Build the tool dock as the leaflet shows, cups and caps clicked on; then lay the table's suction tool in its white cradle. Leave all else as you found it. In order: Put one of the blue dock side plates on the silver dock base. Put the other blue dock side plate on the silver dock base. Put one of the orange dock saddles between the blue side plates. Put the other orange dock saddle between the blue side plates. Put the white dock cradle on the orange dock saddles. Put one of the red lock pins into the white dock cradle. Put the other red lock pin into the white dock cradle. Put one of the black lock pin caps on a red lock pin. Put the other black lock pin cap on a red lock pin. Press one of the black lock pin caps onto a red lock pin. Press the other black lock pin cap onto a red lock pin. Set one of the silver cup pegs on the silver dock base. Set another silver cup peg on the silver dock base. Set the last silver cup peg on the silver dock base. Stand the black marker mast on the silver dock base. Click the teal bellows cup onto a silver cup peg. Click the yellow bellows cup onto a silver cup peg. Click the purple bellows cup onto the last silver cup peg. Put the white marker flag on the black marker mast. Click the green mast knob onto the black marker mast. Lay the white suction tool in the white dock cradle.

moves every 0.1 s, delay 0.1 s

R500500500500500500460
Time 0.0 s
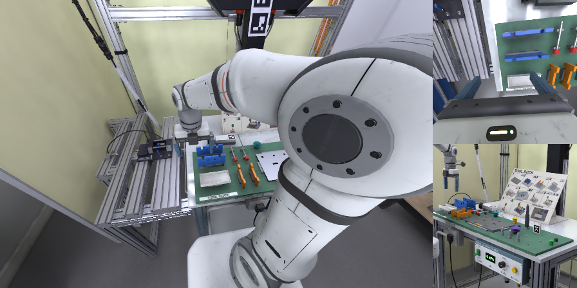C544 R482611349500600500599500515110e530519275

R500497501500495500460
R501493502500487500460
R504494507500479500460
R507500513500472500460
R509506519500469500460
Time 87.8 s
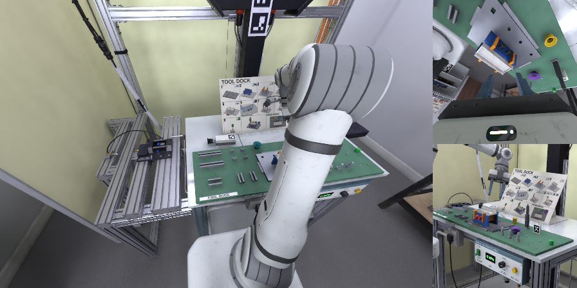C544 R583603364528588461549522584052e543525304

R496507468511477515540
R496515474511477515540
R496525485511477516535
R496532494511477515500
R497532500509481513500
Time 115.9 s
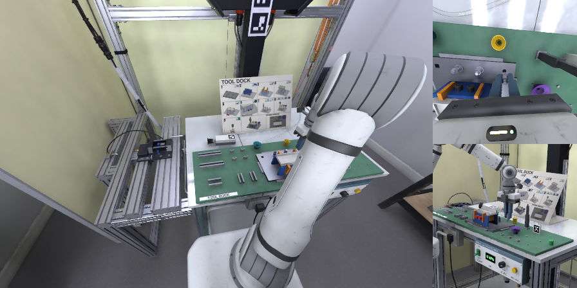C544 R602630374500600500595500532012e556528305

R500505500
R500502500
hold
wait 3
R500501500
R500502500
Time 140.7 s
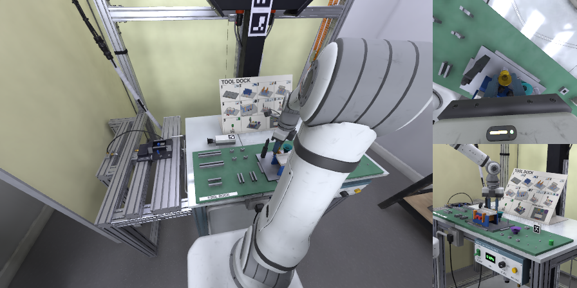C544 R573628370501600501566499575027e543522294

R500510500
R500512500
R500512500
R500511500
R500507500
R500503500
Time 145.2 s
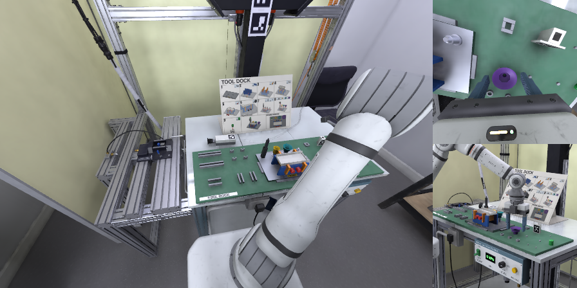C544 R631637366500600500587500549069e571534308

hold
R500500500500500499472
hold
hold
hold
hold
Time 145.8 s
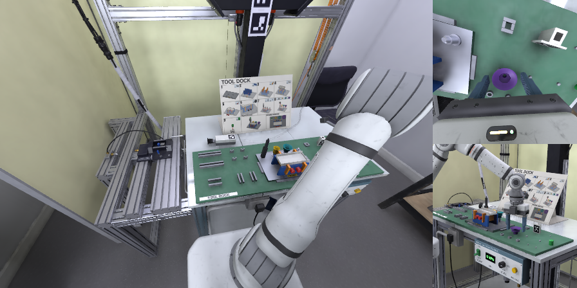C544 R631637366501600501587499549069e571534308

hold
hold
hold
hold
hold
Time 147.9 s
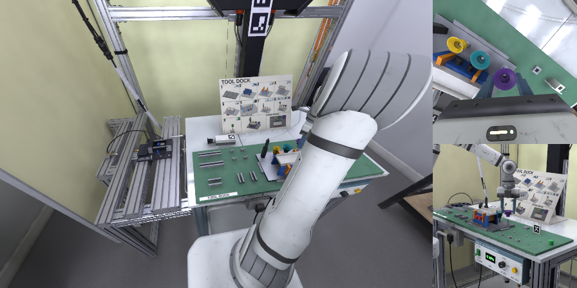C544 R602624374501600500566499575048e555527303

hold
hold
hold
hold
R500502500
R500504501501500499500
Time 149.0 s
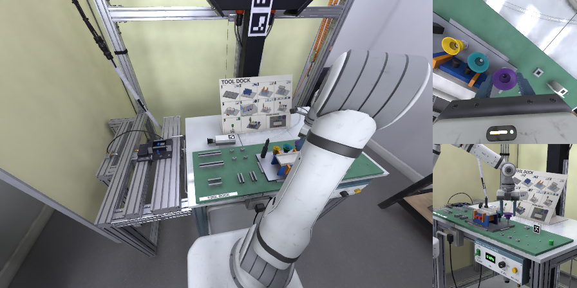C544 R602627375502600501566498575052e555527303

R500508500
R500510500
R500512500
R500512500
R500511500
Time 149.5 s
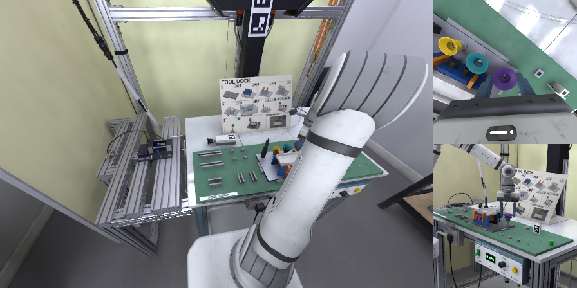C544 R602629375502600502566497575052e556527304

R500507500
R500503500
R500501500
R500500500
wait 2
R500500500500500500510
hold
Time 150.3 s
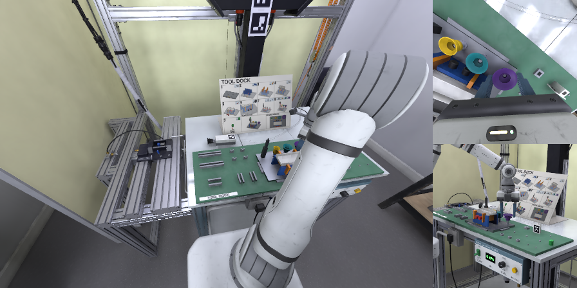C544 R602628375502600501566498575052e555527304

hold
hold
hold
hold
R500487500
R502475501500502500500
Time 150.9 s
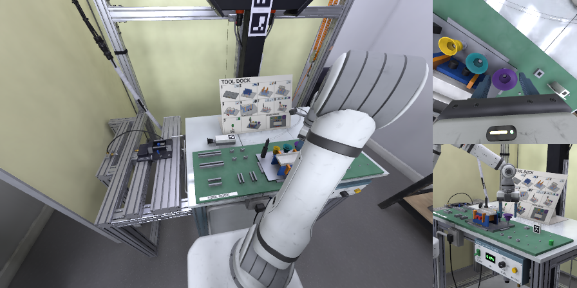C544 R602628375502600501566498575062e555527304

R515475507500510500500
R531486515500519501474
R545498523500523501500
R551504526500524501500
R554507527500524501500
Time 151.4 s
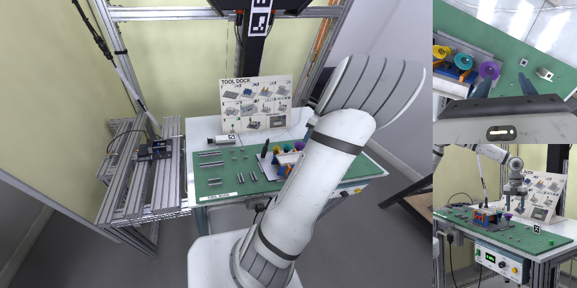C544 R613620380501600501581499559055e561530308

R553508527500523500500
R544508522500520500500
R533509517500516500500
R520510510500511500500
R509511505500507499500
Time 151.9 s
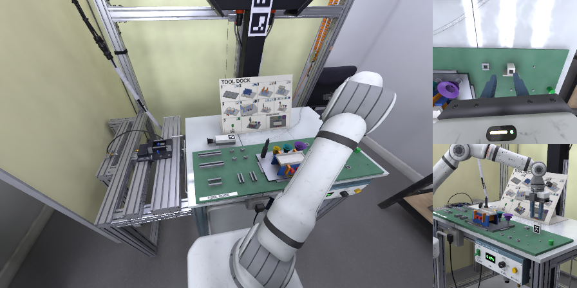C544 R638624392500600500597500524036e578546323

R503508501500505499500
R501505500
R500503500
hold
hold
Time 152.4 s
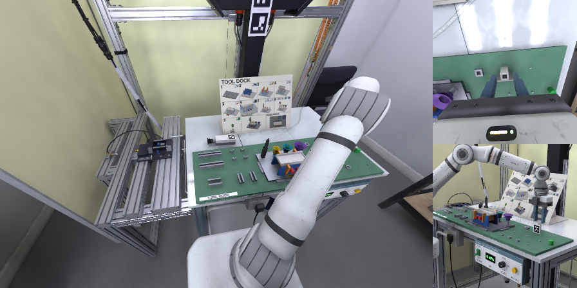C544 R640628394500600500599500516036e580549325

hold
hold
R500509500
R500517500
R500520500
R500516500501500500500
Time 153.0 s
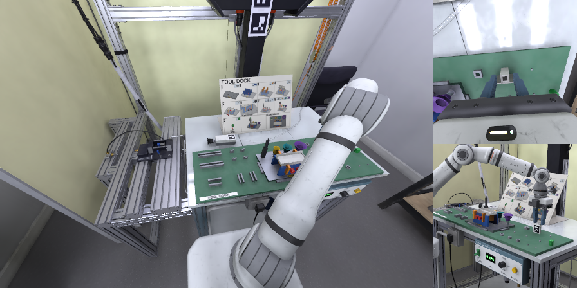C544 R640632394500600500599500516036e581550325

R500509500
hold
hold
R500499500500500500464
hold
hold
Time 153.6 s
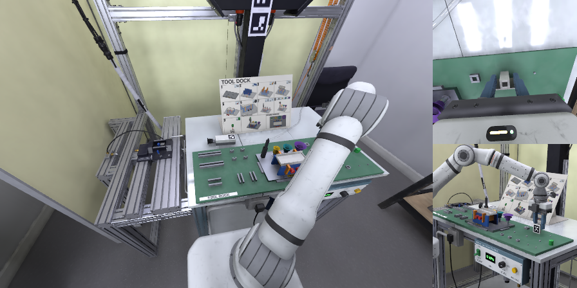C544 R640636394500600500599500516036e581551326

hold
hold
hold
hold
hold
R499484499
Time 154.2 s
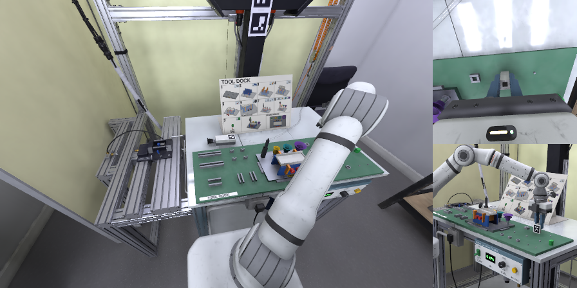C544 R640636394500600500599500516019e581551326

R495469498
R477463493
R458469487
R445473483
R442476481
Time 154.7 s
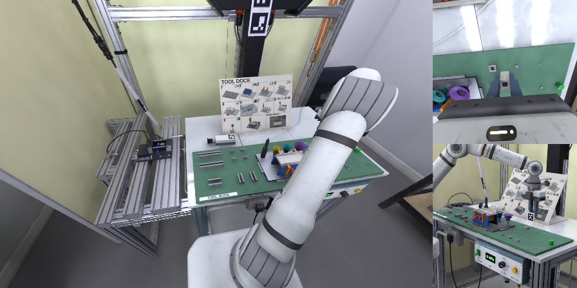C544 R628621390501600501599499516019e573542320

R442478481
R442478481
R441478481
R441478481
R441478481
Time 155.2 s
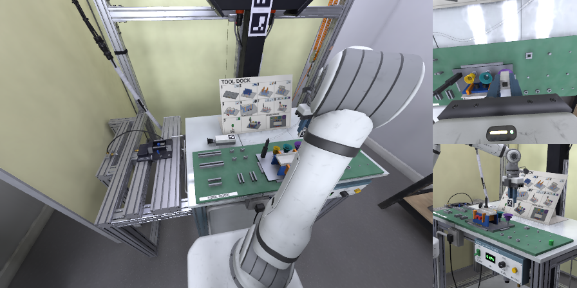C544 R597609381501600501599499516019e553527304

R442478481
R442478482
R443480482
R450486484
R460495487
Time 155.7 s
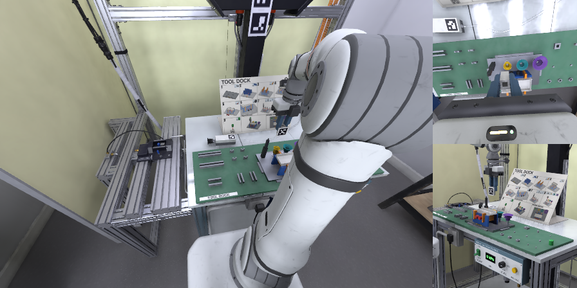C544 R567598371501600501599499516019e539520285

R476505493
R490510498
R498510500
R500507500
R500503500
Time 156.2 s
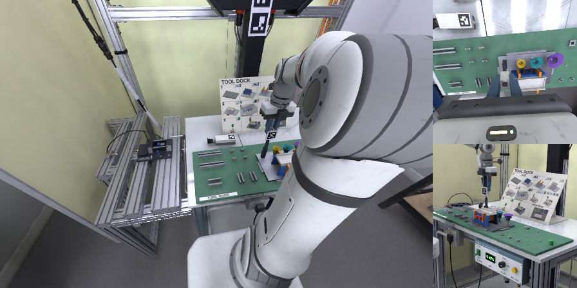C544 R558601368500600500599500516019e536519280

hold
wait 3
R500501500
R500502501
R500504501
R500505501
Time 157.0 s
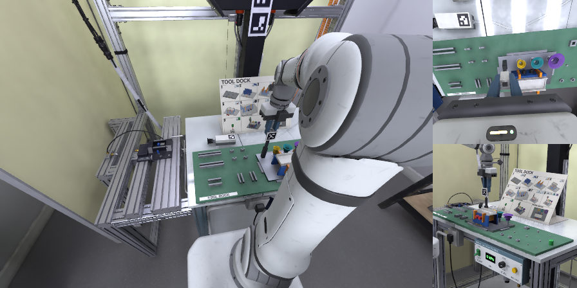C544 R558602369500600500599500516019e536519281

R500505500
R500505500
R500505500
R500505500
R500504500
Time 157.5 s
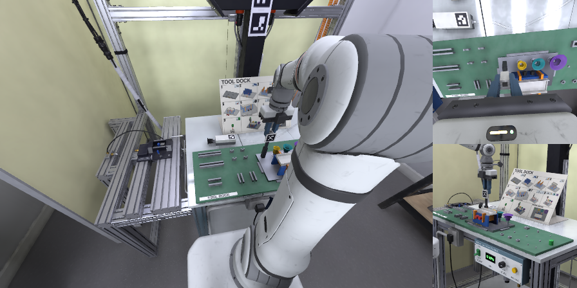C544 R558605369500600500599500516019e537520282

hold
hold
hold
R500506500
R500512500
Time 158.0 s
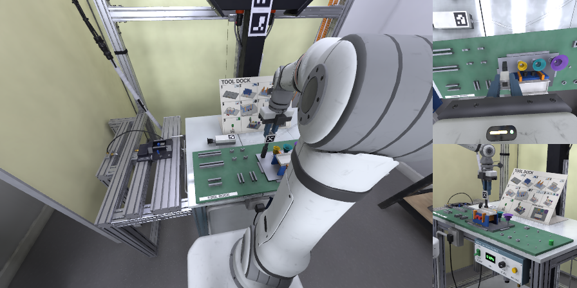C544 R558606369500600500599500516019e537520282

R500515500
R500515499
R500513499
R500511500
R500508500
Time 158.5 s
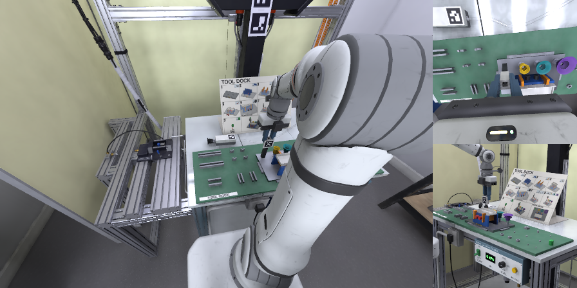C544 R558614369500600500599500516019e537520284

R500506500
R500503500
hold
R500501500
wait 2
R500501500500500500512
hold
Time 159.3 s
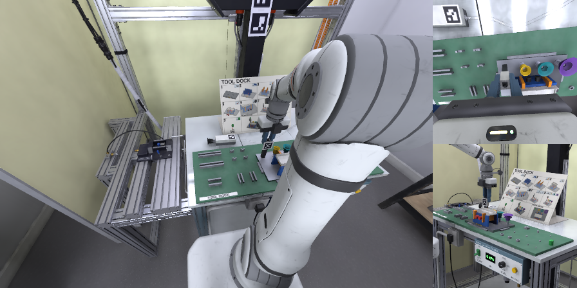C544 R558616369500600500599500516019e537520285

hold
hold
hold
hold
R500485500
R502471500
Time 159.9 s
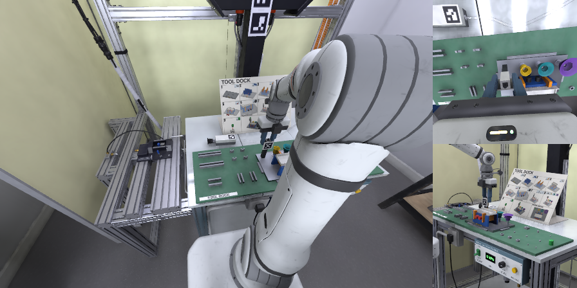C544 R558616369500600500599500516031e537520285

R508464500
R518467501
R538484503
R555503505500500500505
R564514506
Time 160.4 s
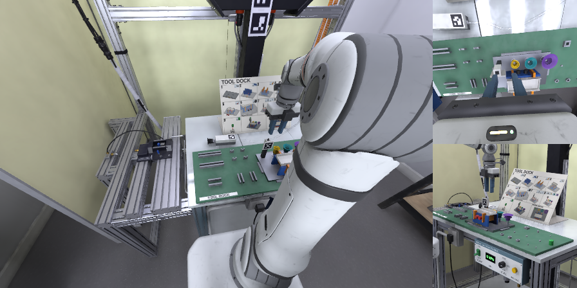C544 R566602370500600501599500516031e538520283

R565515506
R564514505
R565514505
R565514505
R565514505
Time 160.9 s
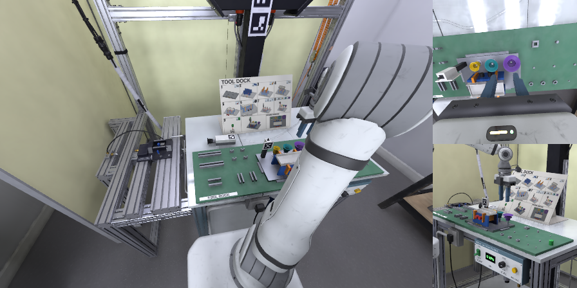C544 R600609372499600501599500516036e551524296

R565515506
R565515506
R565514506
R565514505
R565515505
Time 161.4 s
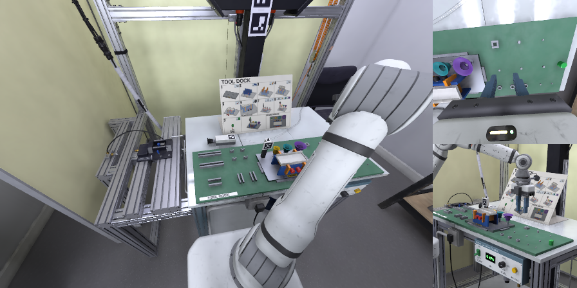C544 R634616374499600500599500516036e571534309

R566515506499501499500
R566515506
R563516506
R553518504
R541520504
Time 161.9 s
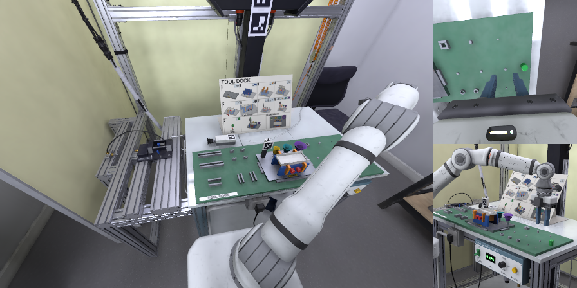C544 R668623377500600499599500515036e595557319

R524520503
R511517502
R503511500
R501506500
R500503500
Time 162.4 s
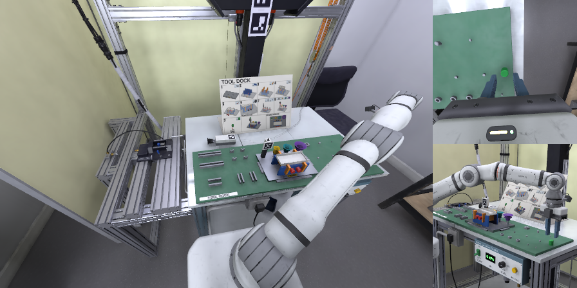C544 R680632378500600500599500515036e604571323

hold
hold
hold
hold
R500508500
R500515500501500500500
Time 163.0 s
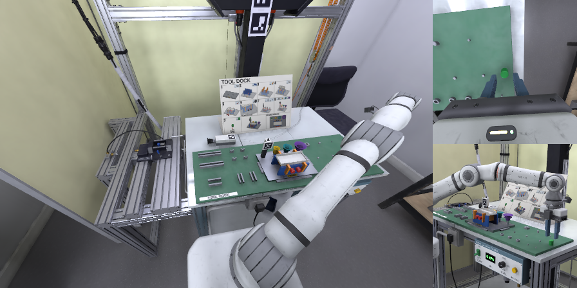C544 R680633378500600500599500515036e604571323

R500518500
R500513500
R500508500
hold
hold
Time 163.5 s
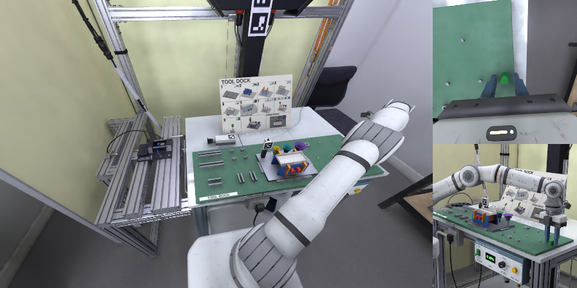C544 R680640378500600501599500515036e604571323

R499500500500500500464
hold
R500499500
hold
hold
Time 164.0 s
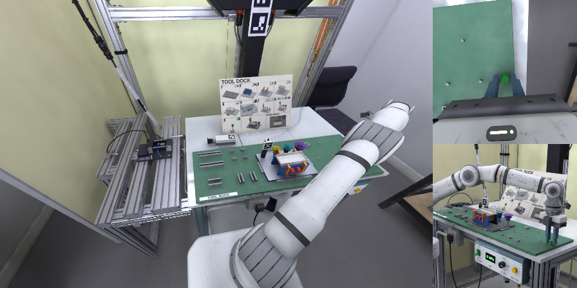C544 R680640378500600501599499515021e604571323

hold
hold
hold
R499485500
R495471499
R476467497
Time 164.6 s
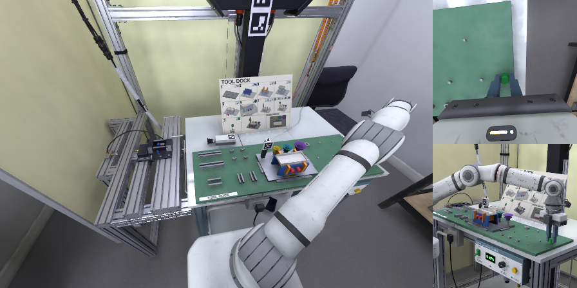C544 R679636378500600501599500515019e604571323

R456474496
R443479495
R440482495
R440484494
R440484494
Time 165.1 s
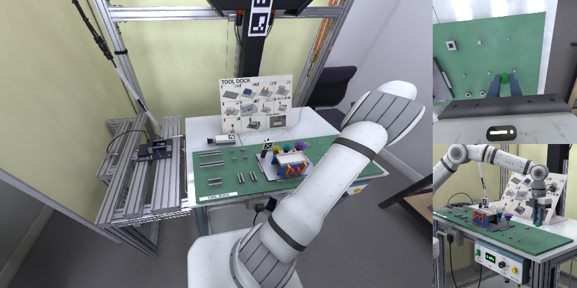C544 R655624376501600501599499515019e587548316

R440484494
R440484495
R440484495
R440484494
R440483494
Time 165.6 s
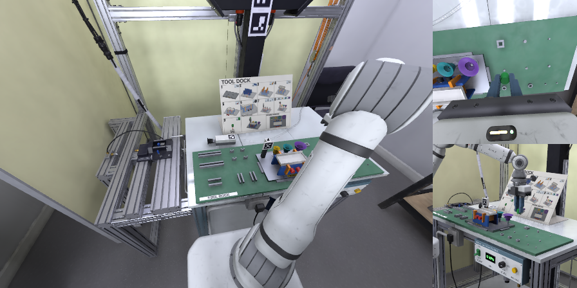C544 R623615373501600501599499515019e565531306

R440483495
R440484495
R440484495
R440484495
R440483496
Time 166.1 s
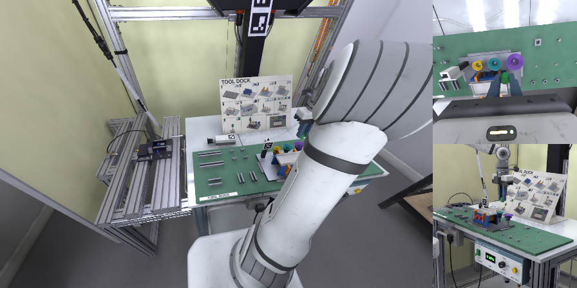C544 R591607370501600501599499515019e547522293

R440483496
R442485495
R452493496
R464501498
R479508499499500501500
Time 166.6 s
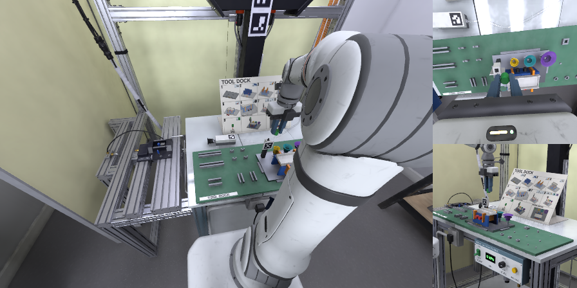C544 R562601368501600501599499515019e537519281

R491510500
R498509501
R500506501
hold
hold
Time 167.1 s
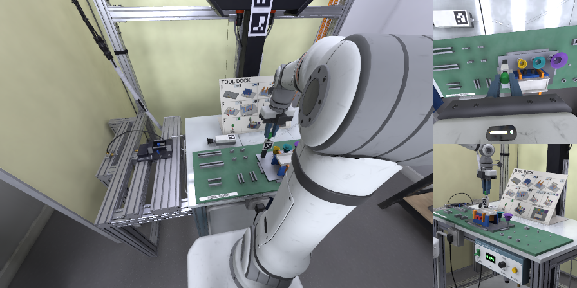C544 R558605368500600500599500515019e536519281

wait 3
R500501500
R501503500
R501504500
R500504500
R500505500
R500506500
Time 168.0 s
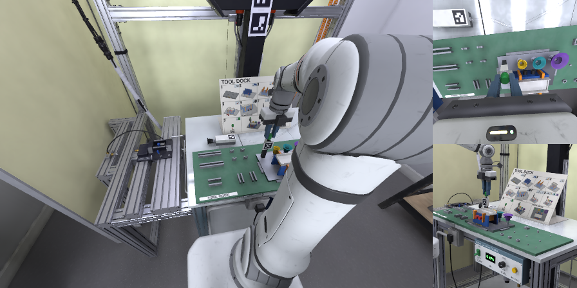C544 R558606368500600500599500515019e537520281

R500506500
R500506500
R500506500
R500508500
hold
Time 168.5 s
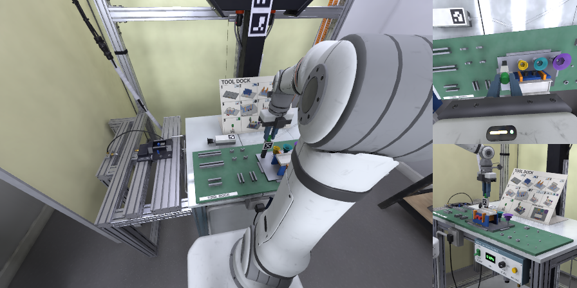C544 R558609368500600500599500515019e537520282

hold
R500505500
R500503500
R500501500
R500500500
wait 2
R500500500500500500510
R500500500500500500509
hold
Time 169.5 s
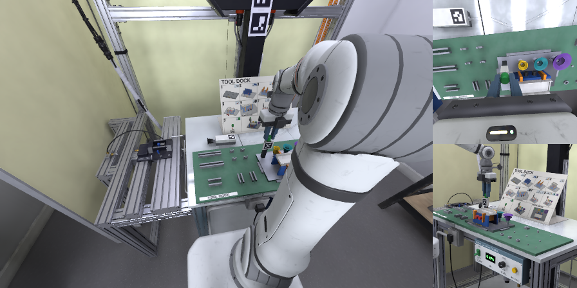C544 R558609368500600500599500515019e537520282

hold
hold
hold
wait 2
R500487500500499500500
R499476501500496500500
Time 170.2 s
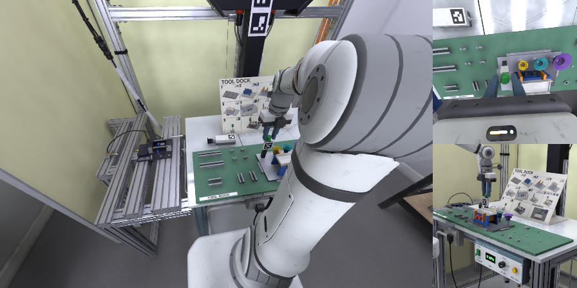C544 R558608368500600500599500515028e537520282

R493476504500487500500
R486486510500478500527
R476502518499472500500
R469516523499470500500
R466522526500470500500
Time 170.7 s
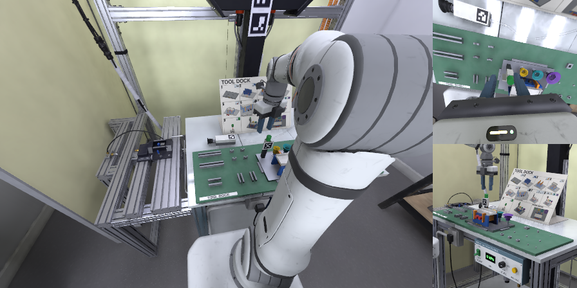C544 R551602373501600499588500548043e536520283

R465522525501470500500
R465522525501470501500
R465523526500470501500
R465523526500471500500
R465522525500471500500
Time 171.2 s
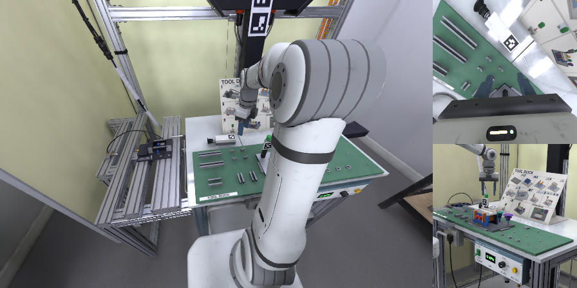C544 R532614387500600500549500587055e534523297

R465521525500470501500
R468522524500471501500
R476522517501476501500
R486519510501482500500
R494514504501488500500
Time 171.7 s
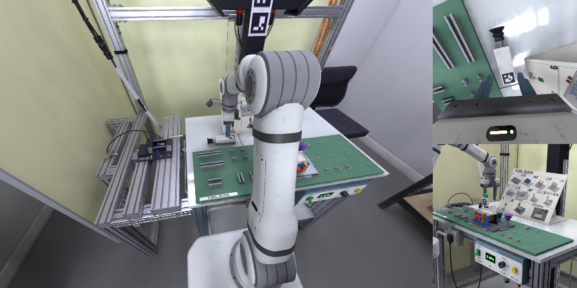C544 R517626398500600500502500600055e528529312

R498511502500492500500
R500507501500495501500
R500504500
R500502499500499500500
hold
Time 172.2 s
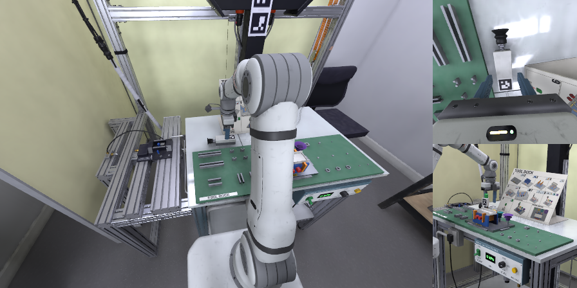C544 R516630399500600500491500600055e527530316

hold
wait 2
R500510500
R500520500
R499523500
R499518500
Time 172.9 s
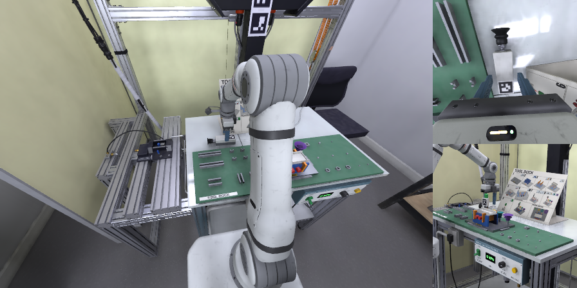C544 R516635399500600500490500600055e527531317

R500510499
hold
hold
R500499500500500500460
R500500500500500500460
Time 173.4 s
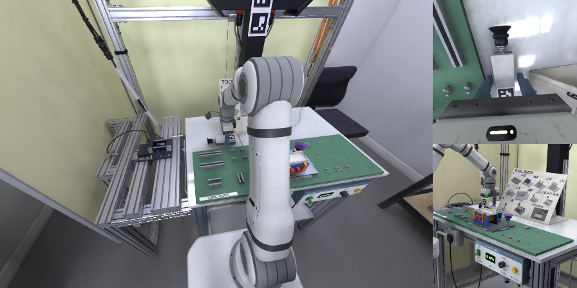C544 R516639399500600500491500600055e526532319

R500500500500500500460
R500500500500500500460
R500499500500500500460
R500500500500500500490
R500500500500500500490
R500500500500500500490
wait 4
R500485500
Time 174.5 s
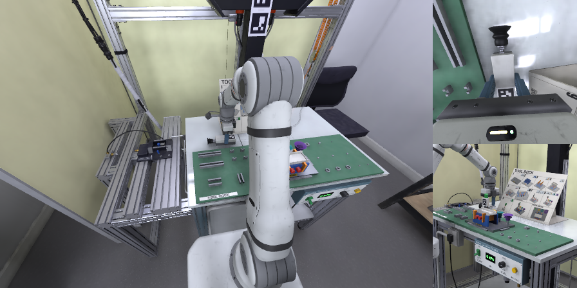C544 R516640399500600500490500600039e526532320

R500468500
R500451499
R501442499
R505438497500499500500
R511441492
